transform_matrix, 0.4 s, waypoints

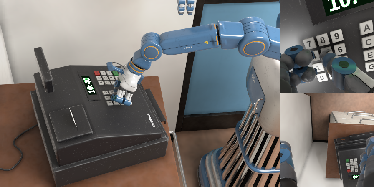R 503 -116 376, 0 0 -100, 0 100 0, 115, tips 0 -72 116, 15 70 117, -15 70 117. L 753 149 187, 50 9 -86, 3 -100 -8, 5, tips 0 0 114, 15 -28 95, -16 -28 95. Camera 852 1194 1363, -11 -66 -75, -99 12 5
right matrix: -1.000 0.000 0.001 0.503 0.000 1.000 0.000 -0.116 -0.001 0.000 -1.000 0.376; gripper: 0.115; thumb: 0.000 -0.072 0.116; index: 0.015 0.070 0.117; middle: -0.015 0.070 0.117
left matrix: 0.865 0.026 0.501 0.753 -0.019 -0.996 0.085 0.149 0.501 -0.083 -0.861 0.187; gripper: 0.005; thumb: 0.000 0.000 0.114; index: 0.015 -0.028 0.095; middle: -0.016 -0.028 0.095

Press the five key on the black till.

left matrix: 0.867 0.027 0.498 0.725 -0.019 -0.996 0.087 0.147 0.498 -0.085 -0.863 0.235; gripper: 0.007; thumb: 0.000 0.001 0.115
